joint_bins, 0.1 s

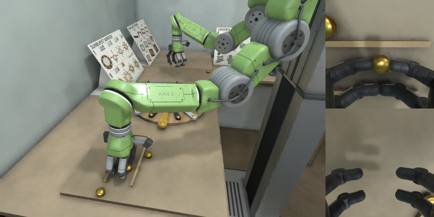R joints 29 -13 48 74 125 141 -36, 421 -387 893, 0 0 -100, -67 75 0, 44, tips 19 -30 131, 18 30 130, -18 30 131, -18 -30 130. L joints 25 3 28 66 40 -116 -77, 491 383 821, 6 0 -100, 1 100 0, 19, tips 18 19 129, 18 -16 129, -18 -7 125, -18 7 125. Torso joints 772. Base. Camera 290 786 1304, 15 -84 -52, -98 -18 0

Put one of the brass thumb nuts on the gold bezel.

128 128 128 128 128 128 128 88 128 128 128 128 128 128 128 128 128 128 128 128 128 126 132 130 131 122 132 8 128 127 128 128 129 128 128 128 129 128 128 129 128 128 128 128
